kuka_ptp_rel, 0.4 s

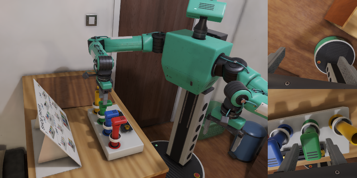R joints 80 41 -78 105 84 -98 83, 568 -184 201, -1 -2 -100, -34 -94 2, 56. L joints 59 73 -42 121 92 -110 45, 454 398 280, 0 0 -100, 0 -100 0, 110. Torso joints 677. Base. Camera 1187 580 833, -65 -58 -49, -71 70 11

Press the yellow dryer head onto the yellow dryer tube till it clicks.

R: PTP_REL {A1 -0.23, A2 10.13, A3 2.41, A4 8.72, A5 2.48, A6 -0.88, A7 -9.62}
R: GRIP(65.7)
